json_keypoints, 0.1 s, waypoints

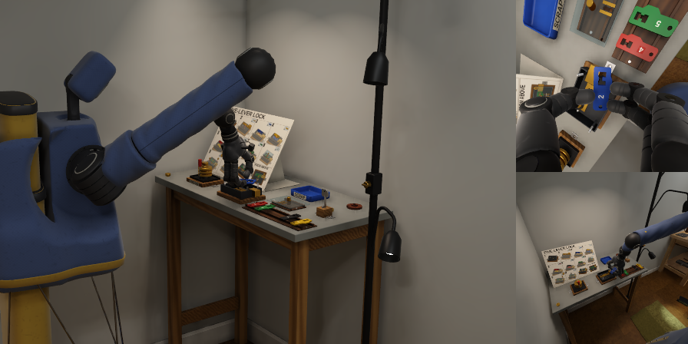R 662 7 940, 34 9 -93, -79 -52 -34, 20, tips 0 -22 159, 15 21 161, -15 19 160. Base. Camera -473 -2390 1658, 43 87 -25, 90 -44 1
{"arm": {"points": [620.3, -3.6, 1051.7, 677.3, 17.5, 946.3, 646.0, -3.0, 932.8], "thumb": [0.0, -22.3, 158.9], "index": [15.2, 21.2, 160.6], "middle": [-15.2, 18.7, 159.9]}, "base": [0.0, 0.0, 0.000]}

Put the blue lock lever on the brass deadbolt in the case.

{"arm": {"points": [656.9, 64.7, 1046.9, 685.8, 68.6, 929.8, 661.9, 62.1, 926.4], "thumb": [0.0, -16.8, 156.7], "index": [15.2, 16.1, 158.3], "middle": [-15.2, 15.7, 158.3]}, "base": [0.1, 0.1, 0.001]}
